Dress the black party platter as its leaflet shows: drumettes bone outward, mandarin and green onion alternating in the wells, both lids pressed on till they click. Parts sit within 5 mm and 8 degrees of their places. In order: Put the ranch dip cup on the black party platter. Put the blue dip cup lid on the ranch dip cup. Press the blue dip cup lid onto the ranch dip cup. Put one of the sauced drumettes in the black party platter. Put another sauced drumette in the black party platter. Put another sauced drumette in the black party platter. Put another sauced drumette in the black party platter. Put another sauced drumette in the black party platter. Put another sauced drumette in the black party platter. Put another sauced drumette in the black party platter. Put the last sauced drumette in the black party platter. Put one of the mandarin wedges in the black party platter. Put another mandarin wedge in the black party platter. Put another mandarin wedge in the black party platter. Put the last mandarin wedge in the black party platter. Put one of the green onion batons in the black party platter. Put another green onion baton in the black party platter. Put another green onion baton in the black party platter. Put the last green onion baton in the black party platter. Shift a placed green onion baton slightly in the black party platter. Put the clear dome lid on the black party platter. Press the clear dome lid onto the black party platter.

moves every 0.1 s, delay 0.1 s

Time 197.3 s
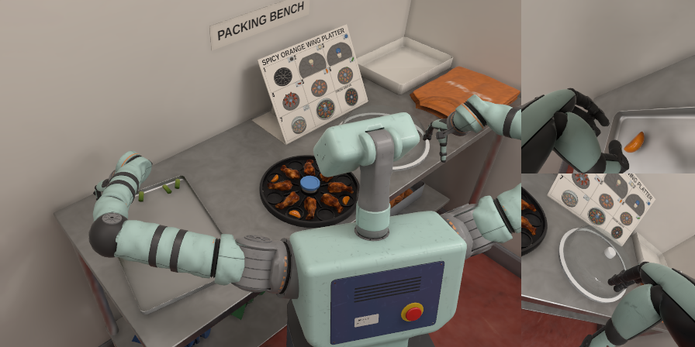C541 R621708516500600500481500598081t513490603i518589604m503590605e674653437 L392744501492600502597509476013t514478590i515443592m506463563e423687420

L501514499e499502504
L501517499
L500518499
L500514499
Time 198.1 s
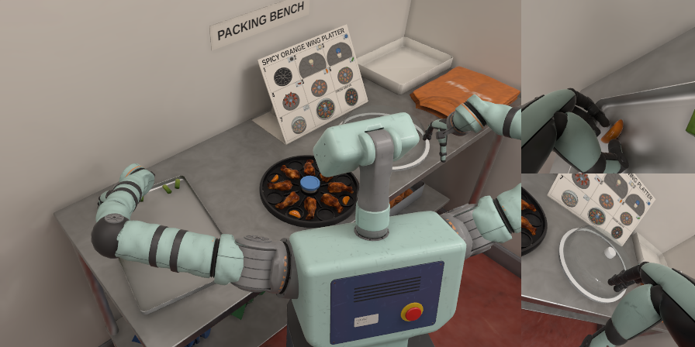C541 R621708516500600500481500598081t513490603i518589604m503590605e674653436 L392755501492600502596509475009t514476590i515445592m506463563e423690422

Li501505500
Lt501499500i501505500
Lt500498500i500504500
Lt501502500i500501500
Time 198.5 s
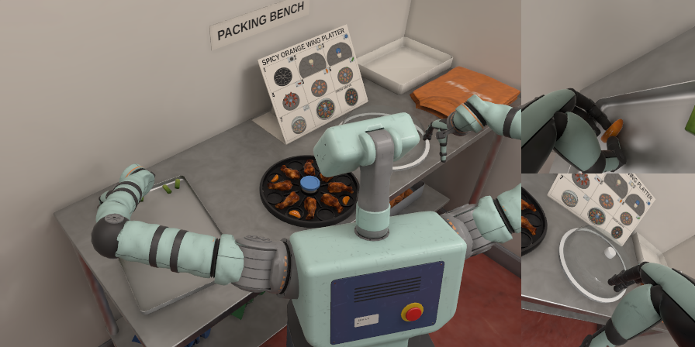C541 R621708516500600500481500598081t513490603i518589604m503590605e674653437 L392755501492600502596509475004t514473590i515450592m506463563e423690422

Lt500499499i500502498m500500499
Lt501497498i501505497m500500497
Lt500496498
Lt500495498i501505498m500500497
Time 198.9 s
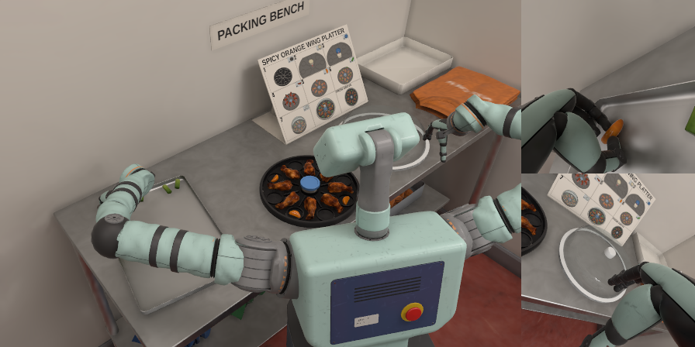C541 R621708516500600500481500598081t513490603i518589604m503590605e674653437 L392755501492600502596509475003t515473590i515452591m506463561e423690422

Lm500500497
Lt500496499i501505498
Lm500500497
L500499499
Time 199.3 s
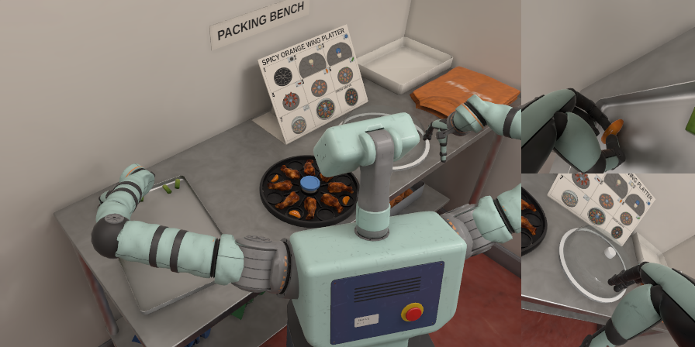C541 R621708516500600500481500598081t513490603i518589604m503590605e674653437 L392755501492600502596509475001t515472589i516452591m506463558e423690422

hold
L500498499m500500498
L500496499
L501491500m500500498
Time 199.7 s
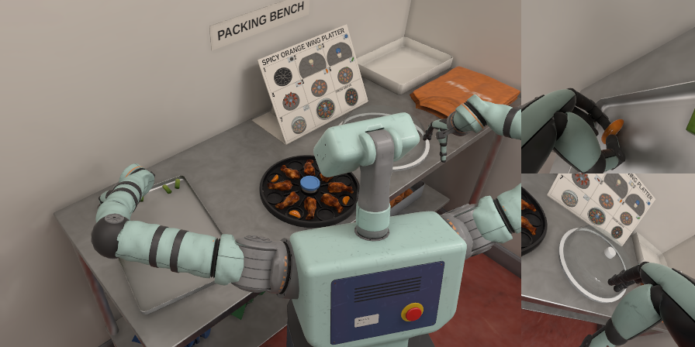C541 R621708516500600500481500598081t513490603i518589604m503590605e674653437 L392755501492600502596509475001t514472589i516453591m506463555e423690422

L502485500t500498500i500503499m500499499
L508482501500502500500t500499500i500502499m500499500
L517481504500505500500m500500502
L530480509500510500500
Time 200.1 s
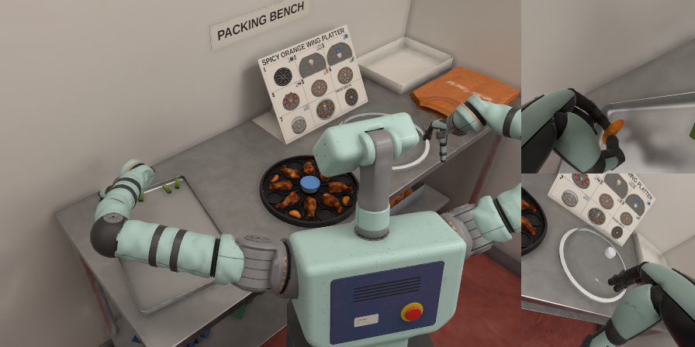C541 R621708516500600500481500598081t513490603i518589604m503590605e674653436 L393750501492600502596509474002t514472590i516453591m506463554e423688421

L545480513500515500500m500501502
L555482517500518500500t501498500
L561484519500519500500t501497500i501503499
L564488519500520500500t501496499m500499500
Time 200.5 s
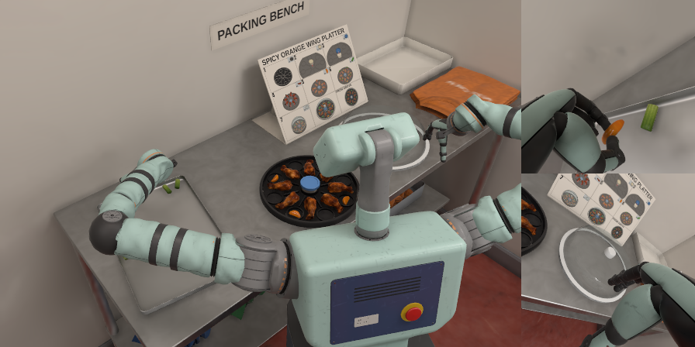C541 R621708516500600500481500598081t513490603i518589604m503590605e674653437 L408743506491600504590509458002t514472590i516453591m506463556e424686421

L564493519500521499500i501504498m500499499
L564496520500521499500t500496498i500505497m500499498e505508526
L564498520500521499500t500495498m500500498e507507529
L564499519500521499500m500500498
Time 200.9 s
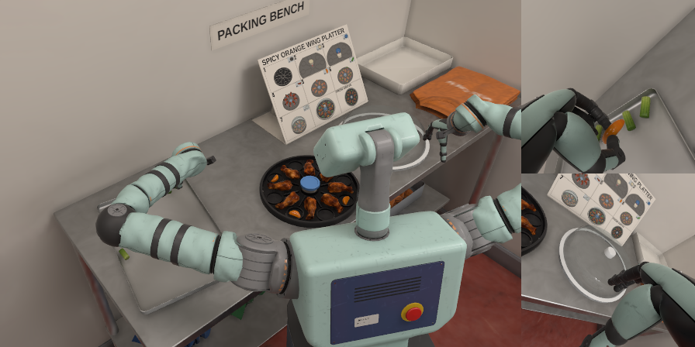C541 R621708516500600500481500598081t513490603i518589604m503590605e674653437 L439739516493600506571510430001t514472590i516453592m506463555e425689429

L564499519501521500500t501495498i501506497
L563499519501521500500
L563498520500521499500
L563498520500521499500
